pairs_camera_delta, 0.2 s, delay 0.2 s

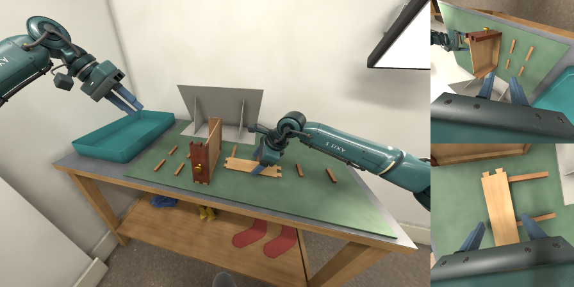R 154 74 553, -28 61 74, 25 -70 67, 78. L -245 -104 435, 55 60 58, -82 28 50, 32. Base. Camera 409, 0 -84 -53

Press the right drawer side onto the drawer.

R: position x=-5 y=+12 z=+14 rotation rx=+0.0 ry=+0.1 rz=-0.1 | L: position x=+0 y=+0 z=+0 | base forward=+0 left=+0 turn_left=+0.0
